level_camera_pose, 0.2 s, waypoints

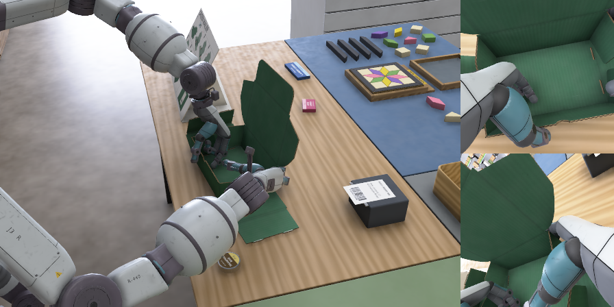R 34 868 1161, -39 31 87, 89 38 26, 119, tips 21 -24 146, 29 141 147, 6 141 148. L -106 900 1244, -36 76 -54, -67 -62 -42, 39, tips 22 -16 154, 22 -95 154, 8 -54 93. Base. Camera 941, -2 58 82, 100 4 0
R508717540461531587589538526119t500500500i500500500m500500500 L473725561464576446433438458039t500500500i500500500m500500500 B500500500

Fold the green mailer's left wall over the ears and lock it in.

R506719540468533589594525525119t500501500i500497501 L473729561463575445434437459058t501498500i500457494m499500500
